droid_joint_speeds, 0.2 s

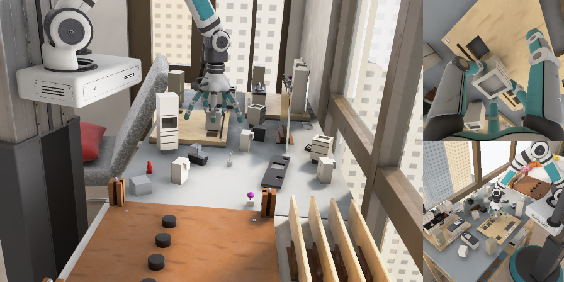R joints -46 31 119 0 30 -60, 375 328 60, 0 0 -100, -29 96 0, 52, tips 0 -34 147, 89 -29 145, 20 28 147, -20 28 147, -89 -29 145. Torso joints 762. Base. Camera 851 -969 518, -32 87 -37, 93 36 4

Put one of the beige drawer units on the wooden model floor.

[0.00, 0.01, 0.00, 0.00, -0.01, 0.00, 0.76, 0.000, -0.020, 0.006, 0.000, 0.000, 0.000, 0.004, 0.012, 0.001, -0.004, 0.012, 0.001, 0.000, 0.000, 0.000, 0.000, 0.000, 0.000, 0.00]
